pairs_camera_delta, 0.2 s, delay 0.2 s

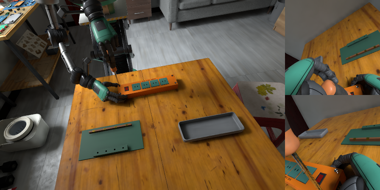R -103 -18 725, 83 6 55, 37 69 -62, 68, tips 15 6 124, 23 90 125, 6 89 125, -10 43 56, -22 42 51. L -137 -153 593, 14 64 76, -43 -65 63, 24, tips 14 -27 124, 23 -65 125, 6 -67 126, -10 -43 56, -21 -38 54. Base. Camera 1237, -10 -64 -77

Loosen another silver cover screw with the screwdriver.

R: position x=+0 y=+0 z=+0 rotation rx=+0.1 ry=+0.0 rz=-0.1 grip=-15 thumb thumb_x=+3 thumb_y=+29 thumb_z=-3 index index_x=+0 index_y=-16 index_z=+0 middle middle_x=+0 middle_y=-16 middle_z=-2 ring ring_x=+0 ring_y=-1 ring_z=+0 little little_x=+1 little_y=+0 little_z=+0 | L: position x=+4 y=+4 z=+1 rotation rx=-4.8 ry=-30.9 rz=-39.2 grip=-15 thumb thumb_x=+3 thumb_y=-27 thumb_z=-9 index index_x=-2 index_y=+12 index_z=-4 middle middle_x=-1 middle_y=+15 middle_z=-6 ring ring_x=+0 ring_y=+0 ring_z=+0 little little_x=+1 little_y=+0 little_z=+0 | base forward=+0 left=+0 turn_left=+0.0
